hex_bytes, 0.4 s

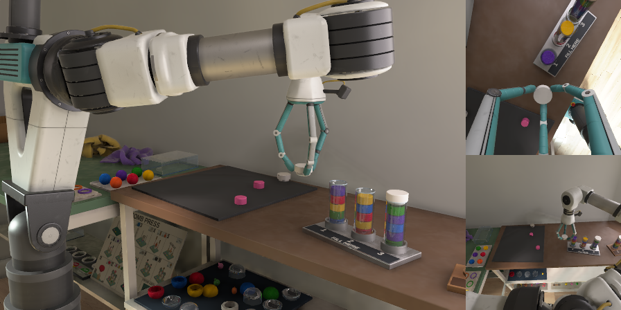R 155 253 1039, -1 100 1, -79 0 -61, 36, tips 0 -25 199, 21 12 199, -21 13 199. Base. Camera 388, 0 21 98, 100 0 0

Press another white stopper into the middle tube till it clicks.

CD873B745800800800E118008008008008008007FA7F0800800800800
